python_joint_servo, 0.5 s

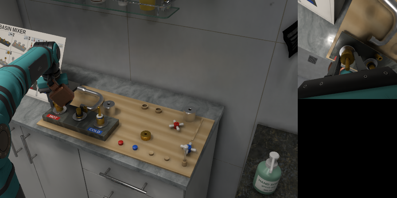R joints -14 -6 109 0 77 166, 576 132 79, 0 0 -100, 48 -88 0, 39. Base. Camera -285 -425 779, 80 17 -58, 20 -98 -1
arm.servo_j([-0.252, -0.101, 1.903, -0.001, 1.337, 2.893])
arm.gripper.move(0.039)
base.move(0.000, 0.000, 0.000)

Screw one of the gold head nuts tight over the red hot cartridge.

arm.servo_j([-0.252, -0.100, 1.901, -0.001, 1.340, 2.797])
arm.gripper.move(0.051)
